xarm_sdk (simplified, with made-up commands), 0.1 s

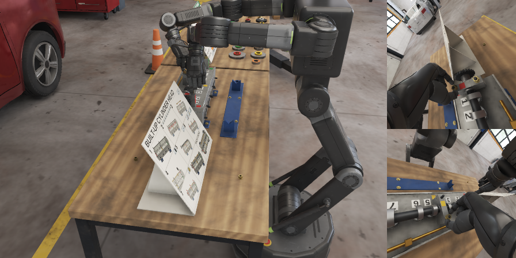R 515 -101 191, 0 0 -100, -74 67 0, 8, tips 15 30 124, 15 63 126, 6 43 74, -10 40 66, -21 40 59. L 448 93 190, 0 0 -100, 14 -99 0, 8, tips 15 -31 124, 15 -63 125, 7 -43 74, -10 -41 66, -21 -39 59. Base. Camera 200 1379 860, 16 -82 -55, -98 -18 -1
right.set_servo_cartesian([515.2, -100.7, 190.8, -180.0, 0.0, -132.0])
right.set_gripper_position(67)
right.move_thumb(14.9, 30.5, 124.2)
right.move_index(15.4, 62.9, 125.6)
right.move_middle(6.2, 43.2, 74.0)
right.move_ring(-9.7, 40.0, 65.7)
right.move_little(-21.1, 39.6, 59.0)
left.set_servo_cartesian([448.0, 93.0, 190.1, -180.0, 0.0, 8.3])
left.set_gripper_position(67)
left.move_thumb(15.2, -30.7, 124.2)
left.move_index(15.3, -63.1, 125.0)
left.move_middle(6.5, -43.3, 73.9)
left.move_ring(-9.8, -40.6, 65.5)
left.move_little(-21.1, -39.4, 59.4)
base.move(0.0, 0.0, 0.0)

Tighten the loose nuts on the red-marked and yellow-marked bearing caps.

right.set_servo_cartesian([515.3, -101.3, 190.5, -180.1, 0.0, -127.5])
right.set_gripper_position(12)
right.move_thumb(14.9, 34.5, 124.2)
right.move_index(15.4, 56.9, 125.6)
right.move_middle(5.7, 43.1, 73.9)
right.move_ring(-9.8, 40.0, 65.4)
right.move_little(-20.9, 39.6, 59.1)
left.set_servo_cartesian([448.3, 93.0, 190.1, -179.9, 0.1, 10.3])
left.set_gripper_position(24)
left.move_thumb(15.2, -34.7, 124.2)
left.move_index(15.3, -60.0, 125.0)
left.move_middle(6.5, -43.4, 74.1)
left.move_ring(-9.8, -40.6, 65.6)
left.move_little(-20.8, -39.4, 59.5)
base.move(0.2, -0.1, 0.0)
